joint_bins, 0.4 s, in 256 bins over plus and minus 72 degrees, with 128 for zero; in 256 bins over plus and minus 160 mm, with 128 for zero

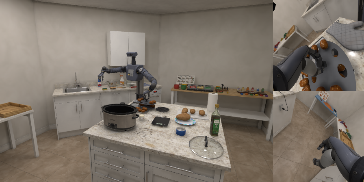R joints 64 69 -54 117 69 -72 30, 521 -291 288, 0 -1 -100, 97 26 0, 22, tips 15 21 124, 15 73 126, 7 43 74, -10 40 66, -21 39 59. L joints 26 64 -5 47 93 -102 -106, 409 612 128, 1 0 -100, -28 96 0, 24, tips 15 -23 125, 24 -61 126, 6 -63 126, -10 -40 66, -21 -39 59. Torso joints 866. Base. Camera 1972 1982 715, -69 -69 -22, -71 71 0

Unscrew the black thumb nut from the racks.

128 128 128 127 128 129 127 58 128 128 128 128 128 128 128 128 128 128 128 128 128 128 128 130 127 127 128 127 127 128 19 129 116 125 127 130 127 128 129 126 128 128 125 129 127 125 128 128 128 128
